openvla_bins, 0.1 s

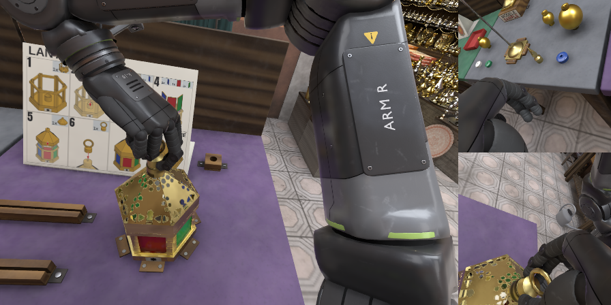R -119 6 347, -15 76 63, 93 33 -18, 18, tips 16 29 125, 24 62 125, 6 62 125, -10 42 56, -22 42 51. L -566 176 52, -15 77 62, 71 53 -47, 48, tips 15 -15 125, 24 -78 126, 6 -78 125, -10 -41 66, -22 -39 59. Base. Head -46 30. Camera 459, 15 -77 -62

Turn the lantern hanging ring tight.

128 128 128 128 129 128 10 127 125 129 128 130 129 128 129 129 128 128 128 128 128 128 128 128 128 128 128 128 127 128 128 128 128 128 128 128 128 128 128 128 128 128 128 128 128 128 128 128 128
